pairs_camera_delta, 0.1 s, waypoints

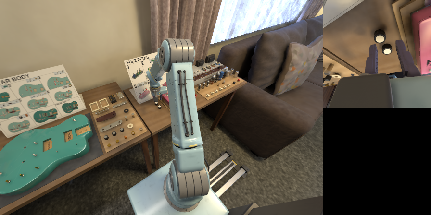R -42 -54 867, 0 69 73, 95 -22 22, 32. Camera 1446, 0 -68 -73

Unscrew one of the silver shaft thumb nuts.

position x=+10 y=-14 z=+0 rotation rx=+0.0 ry=+17.8 rz=+18.3 grip=-7
